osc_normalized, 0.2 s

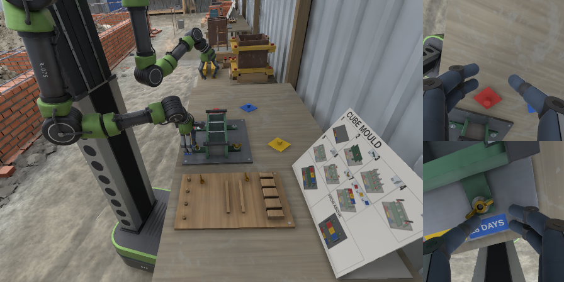R 317 3 896, 11 0 -99, 5 -100 0, 36, tips 0 -25 145, 12 28 147, -12 28 146. L 253 528 1013, 0 0 -100, 87 50 0, 39, tips 0 29 145, 12 -27 147, -12 -28 147. Base. Camera 638 -702 1500, -25 76 -60, 96 27 -6

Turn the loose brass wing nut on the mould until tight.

[0.121, 0.008, 0.002, 0.000, 0.000, 0.000, 0.38, 0.000, -0.009, -0.003, 0.000, 0.000, 0.000, 0.000, 0.000, 0.000, 0.001, 0.003, -0.002, 0.000, 0.000, 0.000, 0.38, 0.000, 0.000, 0.000, 0.000, 0.000, 0.000, 0.000, 0.000, 0.000, 0.000, 0.000, 0.000]
